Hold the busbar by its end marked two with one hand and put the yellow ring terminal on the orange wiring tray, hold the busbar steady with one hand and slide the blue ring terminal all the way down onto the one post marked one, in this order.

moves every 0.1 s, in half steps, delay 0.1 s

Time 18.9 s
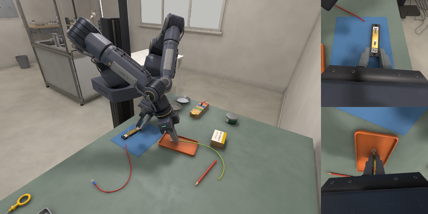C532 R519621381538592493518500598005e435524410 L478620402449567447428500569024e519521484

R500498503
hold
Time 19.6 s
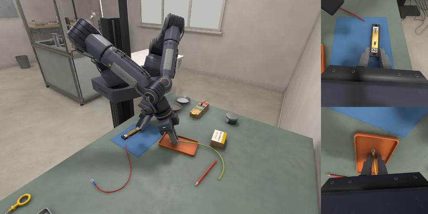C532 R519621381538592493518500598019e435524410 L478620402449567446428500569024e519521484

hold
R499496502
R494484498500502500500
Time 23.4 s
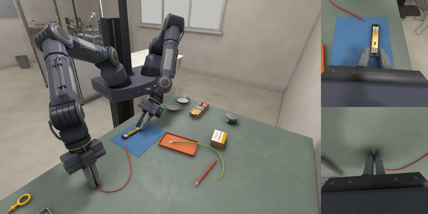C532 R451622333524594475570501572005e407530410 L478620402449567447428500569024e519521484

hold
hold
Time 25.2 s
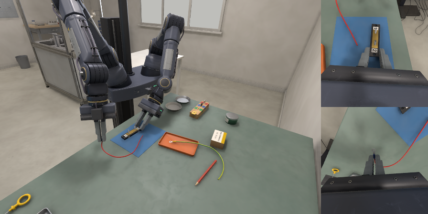C532 R452604368502594466600501510004e418495436 L478620402449567447428500569024e519521484

R551504584500516500500
R556516578e530494508
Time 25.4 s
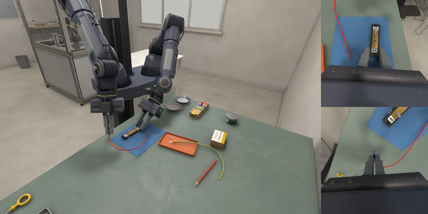C532 R457605377500594466600501503004e422493438 L478620402449567447428500569024e519521484

R558526561e533504492
R554532542
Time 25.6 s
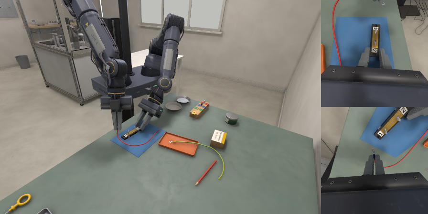C532 R463607384500594466600501503004e425493438 L478620402449567446428500569024e519521484

R537532522
R516524509
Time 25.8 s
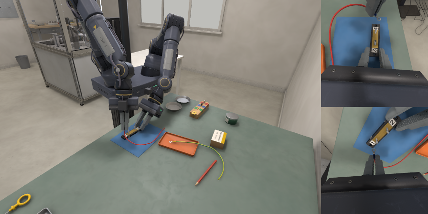C532 R468611386500594466600501503004e430494436 L478620402449567447428500569024e519521484

R505512504
hold
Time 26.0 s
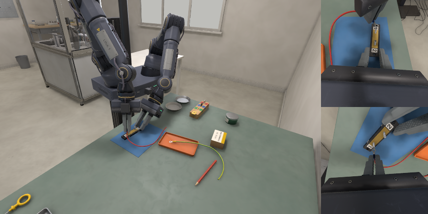C532 R468613386500594466600501503004e431495435 L478620402449567446428500569024e519521484

R500498503
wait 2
R499500502
R499502502
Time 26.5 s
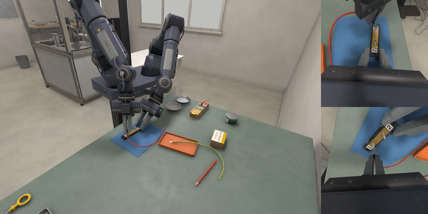C532 R469613386500594466600501503004e431495435 L478620402449567447428500569024e519521484

R499504502
R499504502
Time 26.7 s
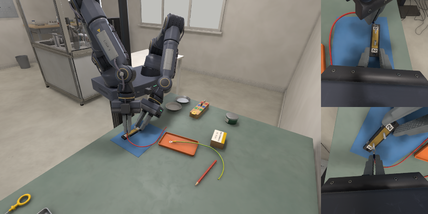C532 R468614386500594466600501503004e431495435 L478620402449567447428500569024e519521484

R500504503
R500504503
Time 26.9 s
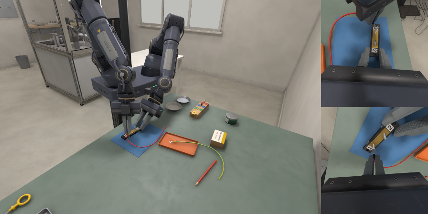C532 R468614386500594466600501503004e431495434 L478620402449567447428500569024e519521484

R500502503
hold
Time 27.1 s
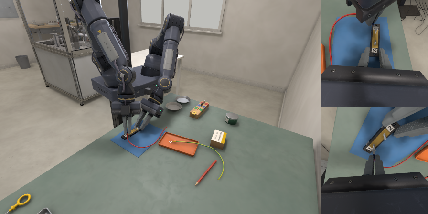C532 R468615386500594466600501503004e432496434 L478620402449567446428500569024e519521484

hold
R500502503
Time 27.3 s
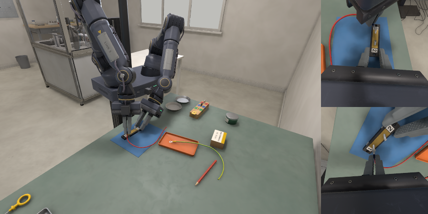C532 R468615386500594466600501503004e432496434 L478620402449567446428500569024e519521484

R500506503
R500508503
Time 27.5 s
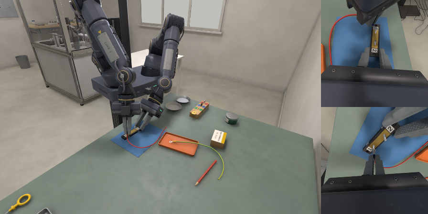C532 R468615386500594466600501503004e432496434 L478620402449567446428500569024e519521484

R500510503
R500512503
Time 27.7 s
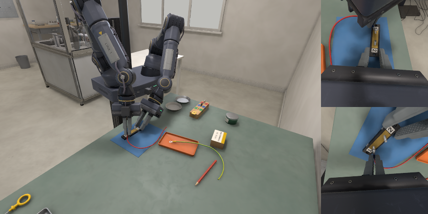C532 R468617386500594466600501503004e433497433 L478620402449567447428500569024e519521484

R499512502
R500508503
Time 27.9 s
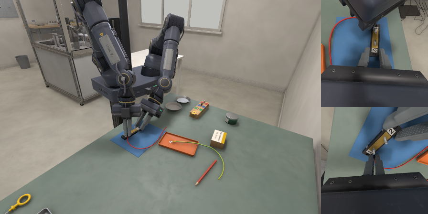C532 R468619386500594466600501503004e434497432 L478620402449567447428500569024e519521484

R500504503
hold
